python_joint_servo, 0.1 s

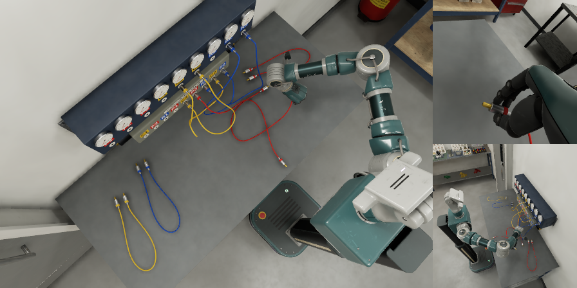R joints 95 43 -121 89 -80 101 18, 461 -283 93, 2 -10 -99, -89 -46 3, 10, tips 15 28 124, 26 52 125, 8 55 124, -10 41 57, -22 42 51. Torso joints 769. Base. Camera 331 306 1322, 16 -15 -97, -69 -72 0
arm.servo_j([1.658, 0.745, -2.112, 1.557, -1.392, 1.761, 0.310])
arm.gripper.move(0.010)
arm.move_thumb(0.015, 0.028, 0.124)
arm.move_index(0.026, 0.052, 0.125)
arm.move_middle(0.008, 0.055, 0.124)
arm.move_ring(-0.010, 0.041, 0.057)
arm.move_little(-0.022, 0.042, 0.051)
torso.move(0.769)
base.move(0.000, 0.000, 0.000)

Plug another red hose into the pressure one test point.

arm.servo_j([1.717, 0.810, -2.148, 1.748, -1.531, 1.770, 0.193])
arm.gripper.move(0.000)
arm.move_thumb(0.020, 0.056, 0.113)
arm.move_index(0.021, 0.039, 0.119)
arm.move_middle(0.005, 0.043, 0.118)
arm.move_ring(-0.011, 0.042, 0.056)
arm.move_little(-0.021, 0.041, 0.052)
